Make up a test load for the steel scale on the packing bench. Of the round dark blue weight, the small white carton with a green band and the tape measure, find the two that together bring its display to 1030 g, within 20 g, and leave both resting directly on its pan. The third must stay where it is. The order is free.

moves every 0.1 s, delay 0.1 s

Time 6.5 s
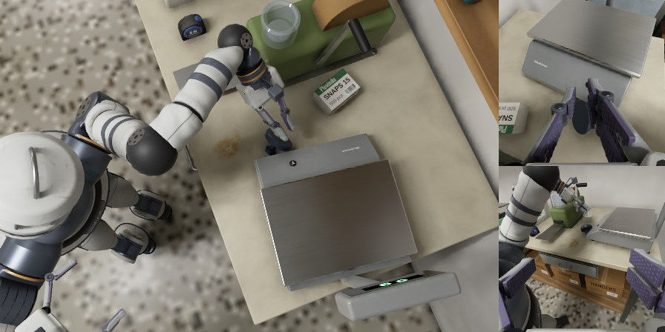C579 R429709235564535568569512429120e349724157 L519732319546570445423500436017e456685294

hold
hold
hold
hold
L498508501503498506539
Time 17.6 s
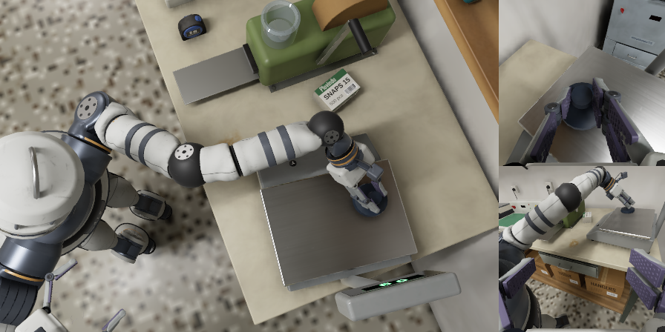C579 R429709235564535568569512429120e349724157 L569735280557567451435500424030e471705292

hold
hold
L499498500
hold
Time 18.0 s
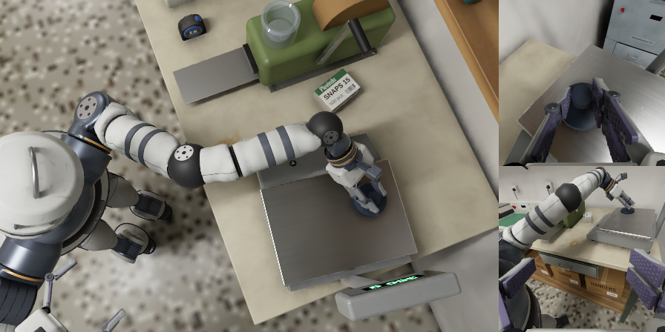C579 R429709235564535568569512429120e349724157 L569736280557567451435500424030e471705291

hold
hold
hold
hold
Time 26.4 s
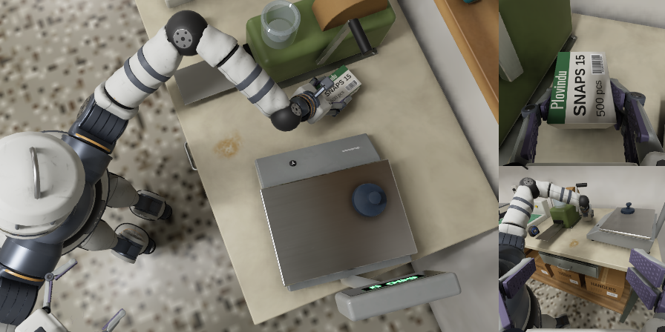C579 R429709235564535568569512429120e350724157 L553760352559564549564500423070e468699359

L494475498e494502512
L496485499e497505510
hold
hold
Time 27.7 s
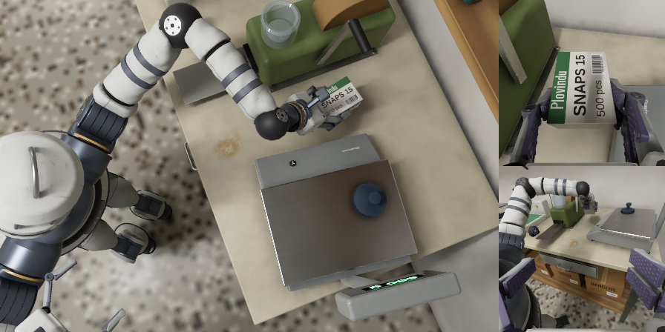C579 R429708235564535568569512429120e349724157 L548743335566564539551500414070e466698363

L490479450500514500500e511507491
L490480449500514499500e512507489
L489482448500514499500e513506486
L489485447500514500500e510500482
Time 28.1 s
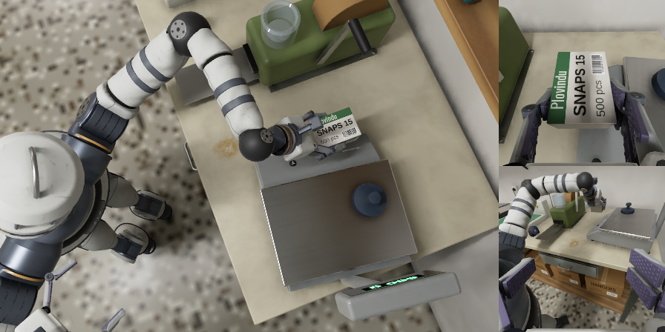C579 R429709235564535568569512429120e349724157 L544734314572564526533500406070e469700360

L489487447500514500500e506492479
L488491445500514500500e505491477
L487492445499514499500
L487496446499514500500
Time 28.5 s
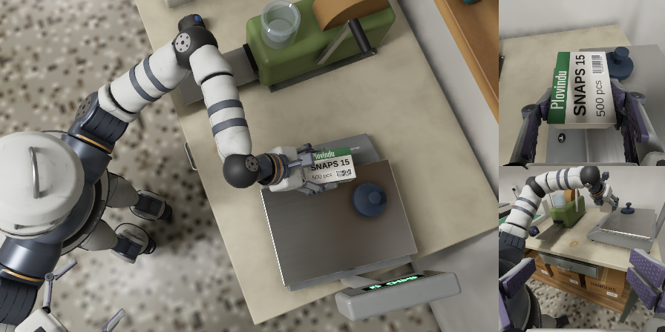C579 R429709235564535568569512429120e349724157 L539730292576564511514501401070e473699351

L487499446500515500500
L489506448500513500500e506498474
L492513454499510499500e508504475
L495519466499506500500
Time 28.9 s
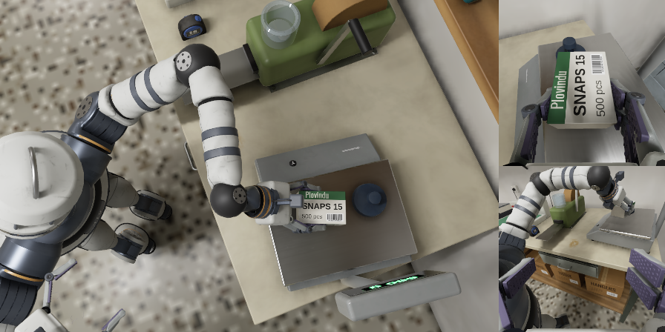C579 R428709235564535568569512429120e349724157 L534731271576564497496501400070e474696340

L499521481
L501517493
L501515499500501500500
L500510500500501500528
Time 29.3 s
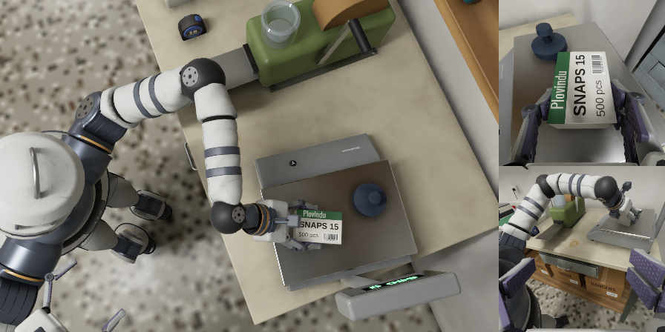C579 R429709235564535568569512429120e350724157 L533739264576565494492500400070e477698333

L499505500
L499503500500500500500
hold
hold
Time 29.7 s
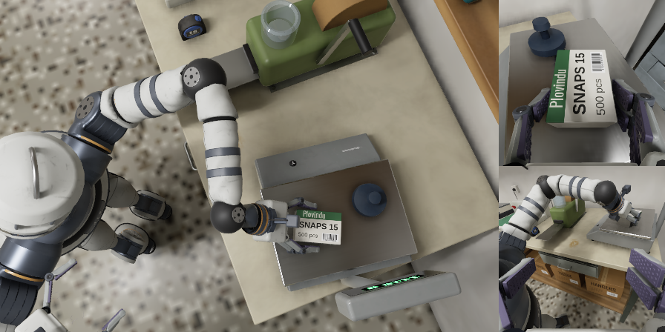C579 R428709235564535568569512429120e350724157 L533741264576564494492500400083e477699334

hold
hold
hold
L497492500
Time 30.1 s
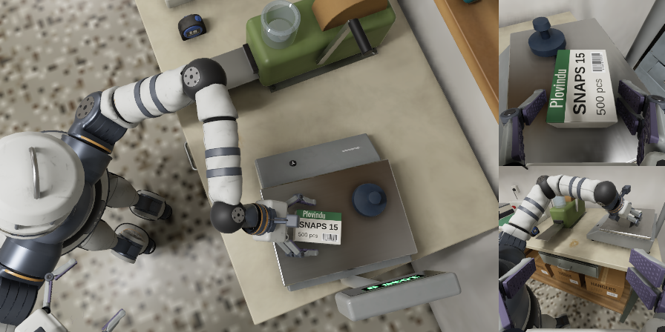C579 R428709235564535568569512429120e350724157 L533741264576564494492500400098e477699334

L494483501
L490472502e494491504
L488464503
L488457506500501497500
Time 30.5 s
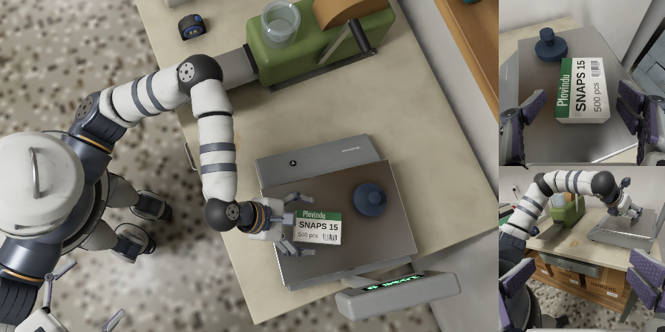C579 R428709235564535568569512429120e350724157 L530732264576564494492500400098e476696334

L489453509499503494500e488487513
L491451513498504492500e494497518
L493450515498504490500e499505520
L495450517498505489500e497504520
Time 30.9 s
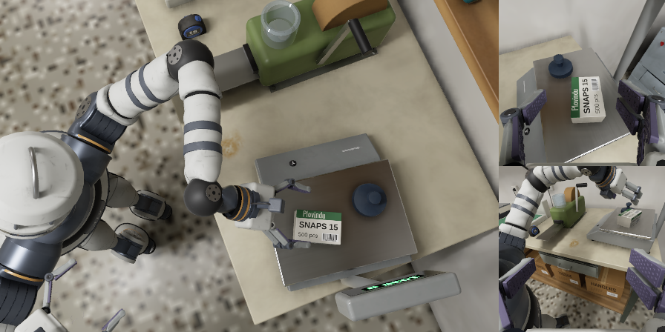C579 R428709235564535568569512429120e349724157 L526713268581557489487499401098e472692340

L496450518499505488500e497504519
L496450519498505488500e496503518
L496451518498504488500e498505515
L497454517498504489500e498505512
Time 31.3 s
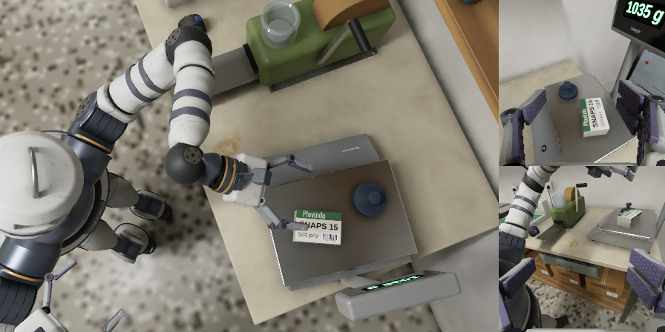C579 R428709235564535568569512429120e349724157 L524692276588543481480499402098e470694348

L497458515499504490500e500505508
L497465513499503491500e499503507
L498475509499502493500
L499486505
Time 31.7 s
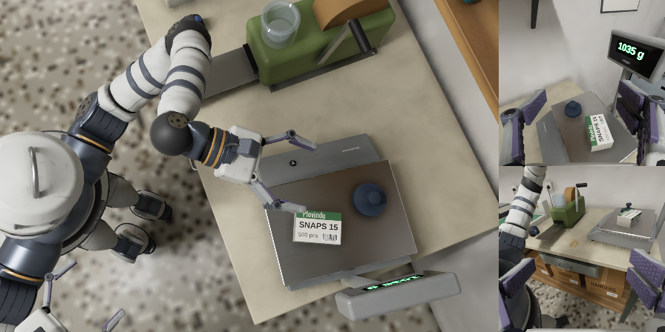C579 R428709235564535568569512429120e349724157 L522676282592531476474500403098e470695352

hold
hold
hold
hold
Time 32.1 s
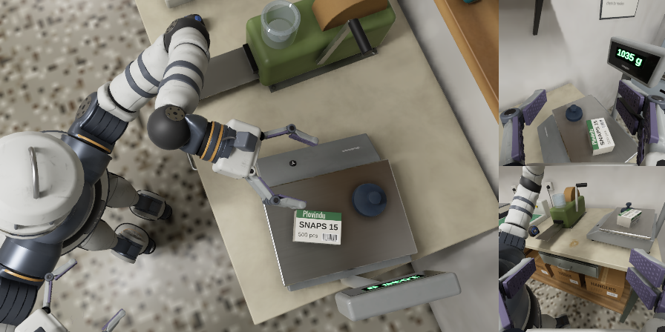C579 R428709235564535568569512429120e349724157 L522674283592529475474500403098e469695353

hold
hold
hold
hold
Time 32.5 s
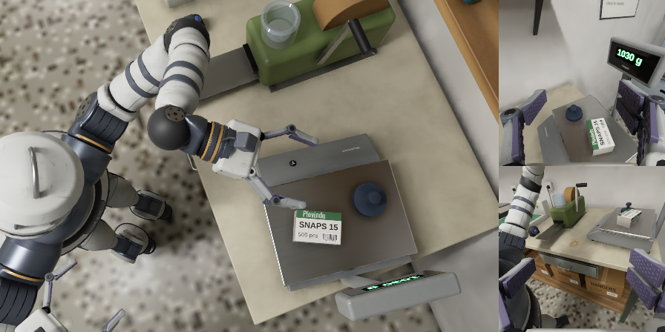C579 R428709235564535568569512429120e349724157 L522674283592529475474500403098e469695353

hold
hold
hold
hold
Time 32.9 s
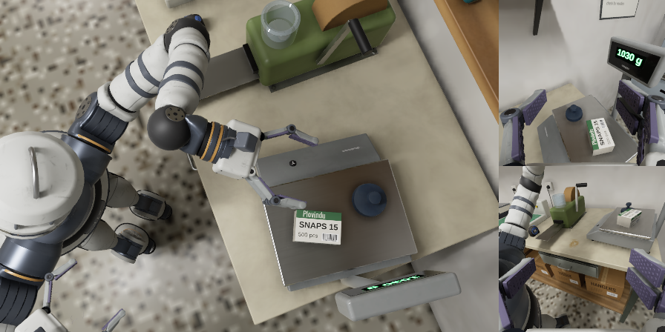C579 R428709235564535568569512429120e349724157 L522674283592529475474500403098e469695353

done
